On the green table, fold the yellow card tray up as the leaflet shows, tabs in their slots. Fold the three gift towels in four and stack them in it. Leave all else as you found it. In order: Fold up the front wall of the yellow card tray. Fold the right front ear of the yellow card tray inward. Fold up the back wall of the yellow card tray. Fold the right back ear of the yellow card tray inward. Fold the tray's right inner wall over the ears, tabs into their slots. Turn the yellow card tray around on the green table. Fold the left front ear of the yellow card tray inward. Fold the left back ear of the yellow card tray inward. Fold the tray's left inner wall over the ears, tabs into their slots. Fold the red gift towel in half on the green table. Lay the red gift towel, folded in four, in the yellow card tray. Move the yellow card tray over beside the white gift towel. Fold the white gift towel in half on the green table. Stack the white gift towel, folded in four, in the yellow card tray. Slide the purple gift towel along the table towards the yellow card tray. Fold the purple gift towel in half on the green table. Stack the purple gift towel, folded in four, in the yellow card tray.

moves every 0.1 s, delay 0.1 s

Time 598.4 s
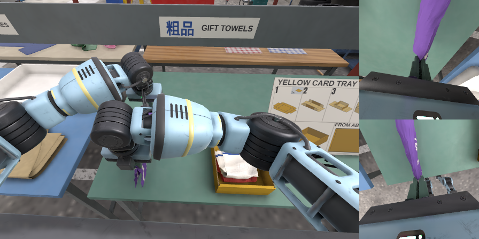C549 R467612302500599511600500496003e544567295 L470610362501596528400500503003e409564299

hold
R500500500
hold
hold
hold
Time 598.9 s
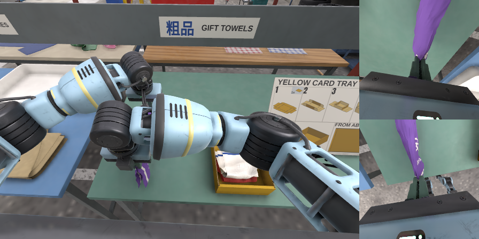C549 R467612302500599510600500496003e544567295 L469610362501596528400500503003e409564299

hold
hold
hold
L500501500
hold
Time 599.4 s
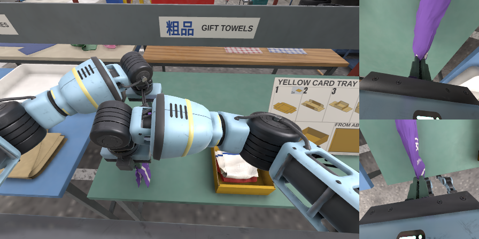C549 R467612302500599510600500496003e544567295 L470610362501596528400500503003e409564299

hold
hold
hold
hold
hold
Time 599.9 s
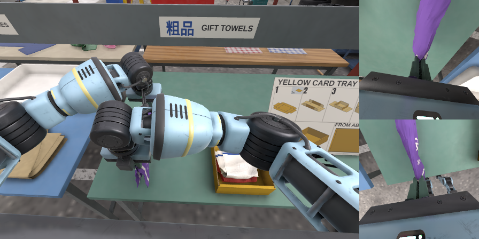C549 R467612302500599510600500496003e543567295 L470611362501596528400500503003e409564299

hold
hold
hold
hold
hold
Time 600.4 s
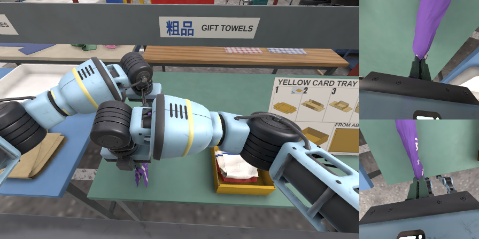C549 R467612302500599510600500496003e543567295 L470611362501596528400500503003e409564299

hold
hold
hold
hold
hold
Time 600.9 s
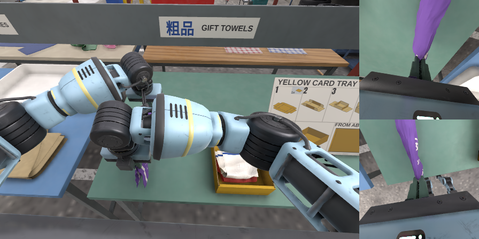C549 R467612302500599510600500496003e543567295 L470611362501596528400500503003e409564299

hold
hold
R505503500 L506503499
R511507499 L512506498500500501500
R514509498500500501500 L514509498500500502500
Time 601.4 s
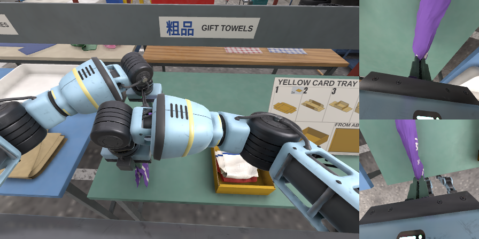C549 R468612302500599510600500497003e545567295 L470611362501596528400500503003e410565299

R514509498500500502500 L513509498500500502500
R513509499500500502500 L513510498500500502500
R513510499500500502500 L514510498501500502500
R514509499500500502500 L514509499501501502500
R514508498500500503500 L514508499501500503500
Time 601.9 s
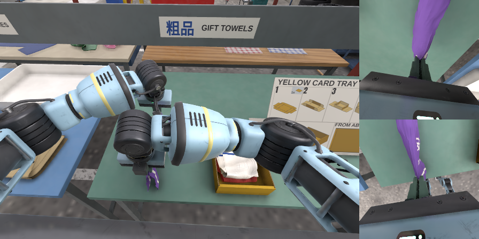C549 R476617301497599510600503497003e554572295 L478616361497596528400496503003e417567300

R513509498500500503500 L514509499501500503500
R513510499500500503500 L513510499501500503500
R513511499500500503500 L512510499
R512511499500500502500 L512511499500500502500
R512511500500500502500 L512512499500500503500
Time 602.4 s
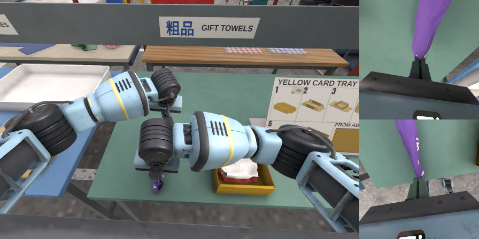C549 R483623300492599511600509497003e564576294 L485621360493595530400491504003e425568301

R512511500500500503500e517504496 L512512499500500503500
R512512499500500503500e518504496 L512511499500500503500
R511512499500500502500 L511511499
R511512499500500502500 L511512499501500502500
R512511500500500502500 L511511500501500502500
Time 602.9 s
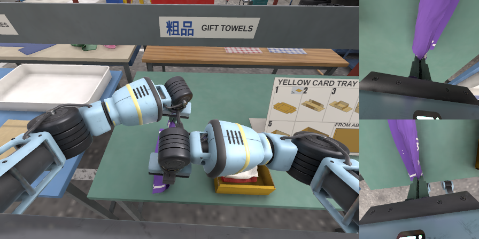C549 R489629300487599511599513497003e573579291 L492628360488595529401487504003e433570301

R512512500500500502500 L512511500500500502500
R512512500500500502500 L512512500500500502500
R512511499500500503500 L512512499500500502500
R512511500 L511512499500500503500
R511511500500500503500 L511511500500500503500
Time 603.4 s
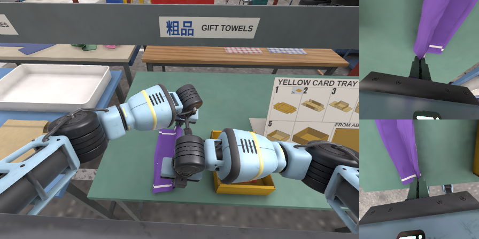C549 R496635300483598511598517497003e582583287 L498634360484594529402483503003e443572300

R511512499500500503500 L512511500501500503500
R512512499500500503500 L512511500501501503500
R511510500500500504500 L511510499500501504500
R506506500 L506506500
R502502500
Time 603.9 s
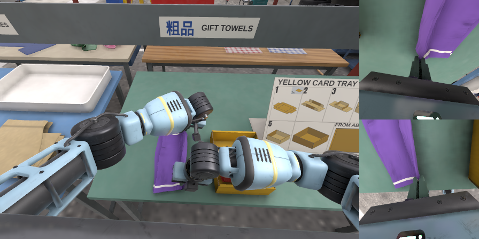C549 R502642299477597511597523497003e591585283 L504640359479593530403476504003e455573298

L499500500
hold
hold
hold
R500500500500500500537 L500500500500500500537
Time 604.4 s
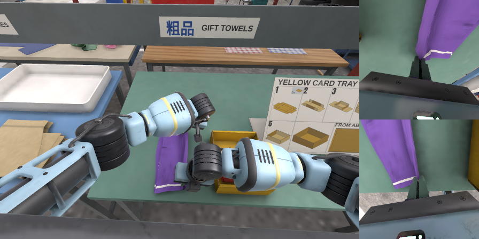C549 R503642299477597511597524497003e592586282 L505641359478593530403476504003e457573297

hold
hold
hold
hold
hold
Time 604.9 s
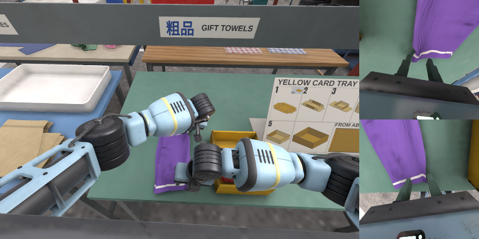C549 R503642299477597511597524497040e592586282 L505641359478593530403476504040e457573297

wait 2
R501497500 L501497499
R504484498e505491503 L504485496
R507473497e508486505 L507474492500499500500
R506475497501499500500e507487504 L506476492500498499500
R504484498500497499503 L503485493499496498503
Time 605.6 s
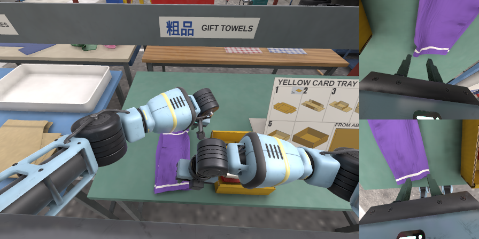C549 R505634299477597511597524497040e594582283 L507633357478593530403476503040e455571299

R503489500500495499500 L501489496498494497500
R502492500501493498500 L499493496497493496500
R502493500501492498500 L498495496497492496500
R501494500501492498503 L498495496497491495503
R502494501501493498500 L497495497498491495500
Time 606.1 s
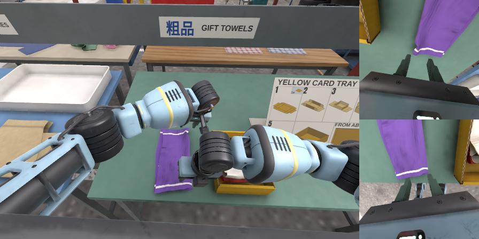C549 R506629298478597510597521509046e595578285 L507629355481595523402482492046e453570300

R501495501501493498500 L496495497498491496500
R501495501501492499500 L495496496497491496500
R502495500500492499504 L494496496497491495504
R502496501501493498500 L493496497498492495500
R501496502501493498500 L492496496497492495500
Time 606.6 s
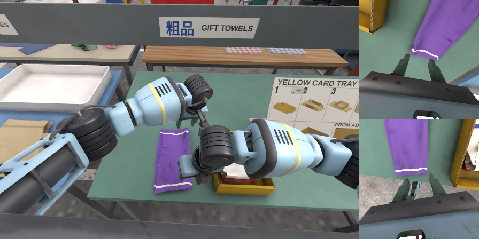C549 R507626299479598508596518523050e595575287 L504626353486598516404491475050e448570300

R500496502501492498500 L490497496497491496500
R500496502501492498503 L490498497497491496503
R501497502501493498500 L489498497497492495500
R501498502501493498500 L488498496498492495500
R500498503501492498500 L486498497498491496500
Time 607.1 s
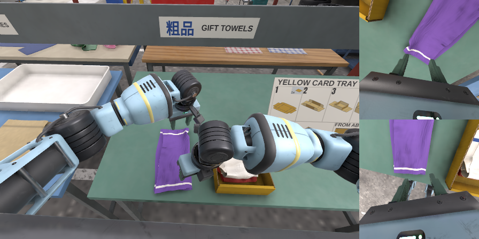C549 R507624300482598508592514537053e594572288 L499624351493599510408497461053e440572301

R500498504500492498504 L485498497497491495504
R500498504500493498500 L484498496497491495500
R500498504501493499500 L482499496497491496500
R500498504501492499500 L482499497497492496500
R500499505501492498503e497492505 L481499497497492495503
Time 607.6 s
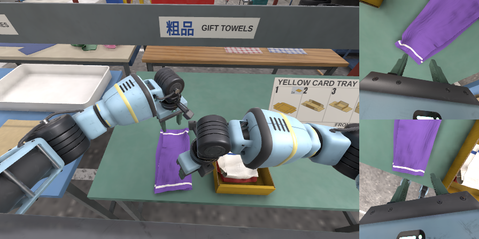C549 R508623302484598506586511550057e593570290 L490623349500600504416503445057e430575299

R499499506501492498500 L478499497498491495500
R499499507501493498500 L477500497498491495500
R499499508501493498500 L476500496497492495500
R499500507501493498500 L477500496497493496500
L486500498499495498500
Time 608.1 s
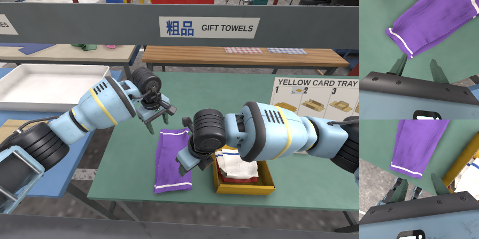C549 R507622306487599506578507562060e591567292 L477623347510600500426507433060e416578296

R500500501500499500503 L496500500500498500503
hold
hold
hold
hold
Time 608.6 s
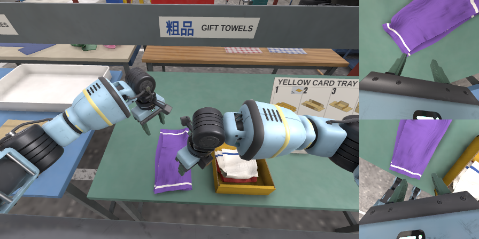C549 R507622306487599506577507564063e590566292 L475623347510599500429507430063e413578294

R500500502501496500500 L500500497499496499500
R500501504501491500500 L501501494498493499500
R500502506501490500500 L501501492498491499500
R500502506501490500503 L501501492498491499503
R500502506501490500500 L500502493498491499500
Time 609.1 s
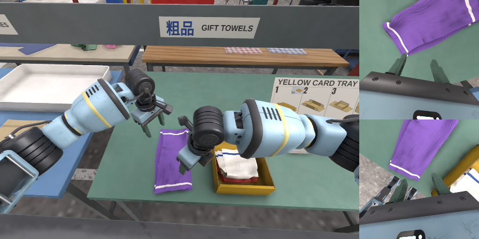C549 R507623308486599505569506573063e590566292 L476623344512599499437507423063e412580294

R500502506501491499500 L500502493498491499500
R500503507502491499500 L501503493498491499500
R500504507502490500500 L501503493498491499500
R501504507501490500500 L501503492497491499500
R501504507501491500503 L501503492498492499503
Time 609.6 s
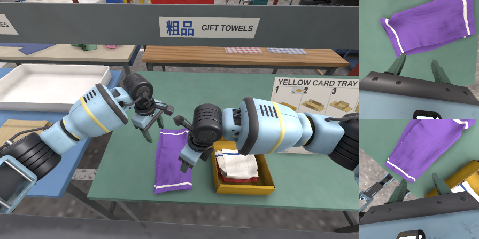C549 R507625312486599505554503584066e590565293 L476624340514599497451505413066e411582291

R500504508501490500500 L501504493498492500500
R499505508501490500500 L501504493498491500500
R499505508501491500500 L501504493498491499500
R500505509502491499500 L501504493498491499500
R500505509502490499500 L501504493498491499500
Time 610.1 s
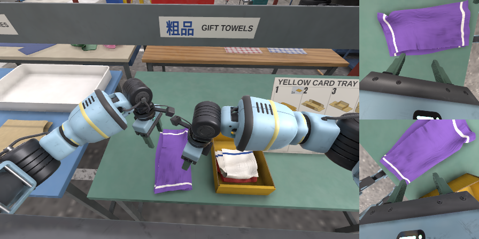C549 R507627316485599504538502593069e589565293 L476626336516599496466501406069e410585289

R500505509501490500503 L501504492498491499503
R500506510500491501500 L501505492499492498500
R500506511500491501500 L502506492499492498504
R499506513501490501500e496498502 L504506492499492498500
R499506514501490501503 L506507492500491498500e501511491
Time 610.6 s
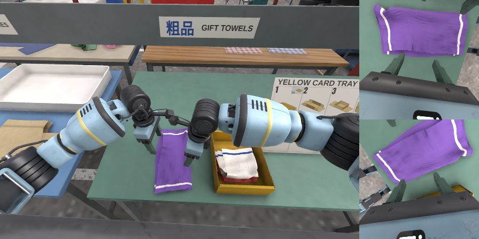C549 R507630322484599503520500598072e588566293 L477629332519598496482499402073e408589286

R500507513500491501500 L507508492500491497500
R500510511500491501500 L508510492499492497503
R500512508500491501500 L507511495500493498500
R499514506501493501500 L506514498500494498500
R497520503501496501500 L506521498
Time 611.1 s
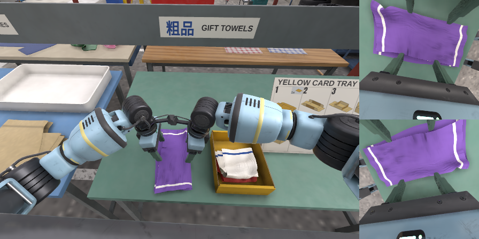C549 R507636328482598500502500600075e585567294 L481634329524597499498500400076e409595282

R494525501 L506525499500499500500
R496517500 L504517500
R498505500
hold
hold
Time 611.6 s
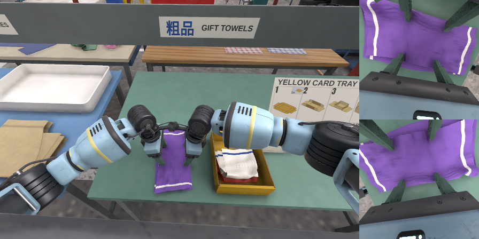C549 R505644328481598500500499600075e582571293 L483642328524597499499499400076e411598280

R500501500 L500501500
R500503500499500501500 L503503500500500499500
R500505500 L505505500
R500505500 L504505500501499499500
R500504500500500501500 L502504500
R499503500 L501503500
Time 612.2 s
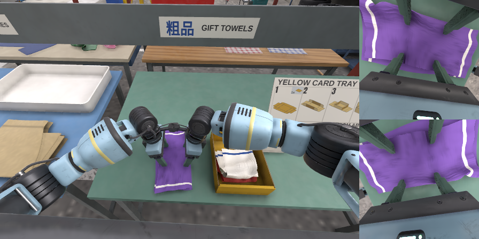C549 R505645328480598500500500600075e581572293 L485644328526597500500500400076e411599279

R500503500 L501503500
L501503500
R500502500 L501504500
hold
R499502500
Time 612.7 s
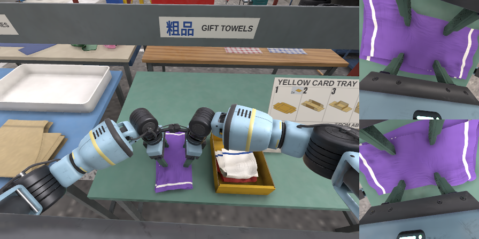C549 R505646329479598500500500600075e582573293 L485645329526597500500500400076e412599279

R499502500 L500503500
R500502500500500500492 L500503500500500500490
R500503500 L500503500500500500490
hold
R500502500 L500503500500500500504
R500502500500500500494 L500503500500500500496
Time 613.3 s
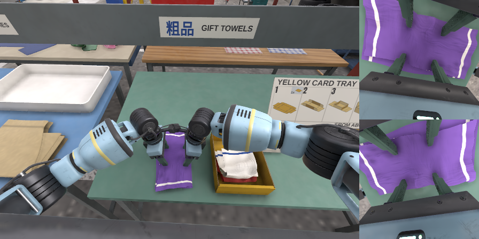C549 R505646329479598500500500600067e581573293 L485645329526597500500500400066e412599279

hold
R500503500
hold
R500503500499500500493 L499503500500500500492
hold
